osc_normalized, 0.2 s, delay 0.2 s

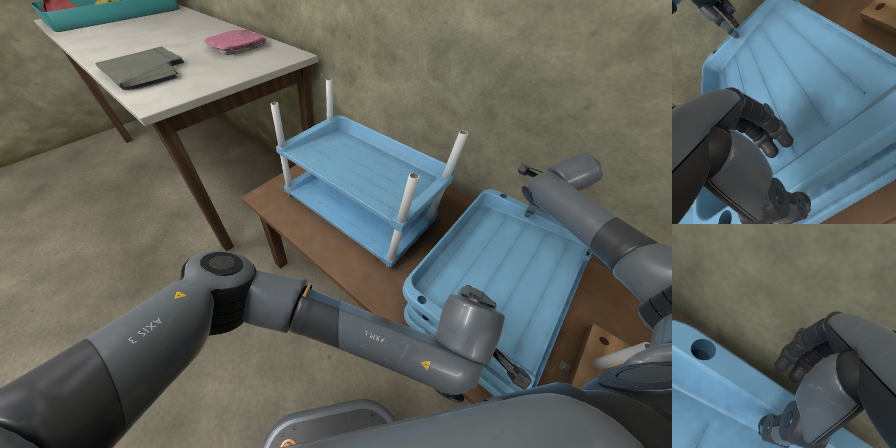R 559 -677 658, 0 1 -100, 58 -81 -1, 45, tips 16 16 123, 26 78 124, 6 78 125, -13 41 66. L 273 -310 662, 1 1 -100, -60 80 0, 47, tips 17 -15 123, 26 -78 124, 6 -79 124, -15 -78 121. Base. Head -10 50. Camera 126 -14 1226, 63 -11 -77, -17 -98 0

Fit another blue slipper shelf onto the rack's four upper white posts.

[0.001, 0.000, -0.004, 0.000, 0.000, 0.000, 0.05, 0.000, 0.000, 0.000, 0.000, 0.000, 0.000, 0.000, 0.000, 0.000, 0.000, 0.000, 0.000, -0.001, 0.002, 0.002, 0.000, 0.000, 0.000, 0.01, 0.000, 0.000, 0.000, 0.000, 0.000, 0.000, 0.000, 0.000, 0.000, 0.000, 0.000, 0.000, 0.000, 0.000, 0.000, 0.000, 0.000]
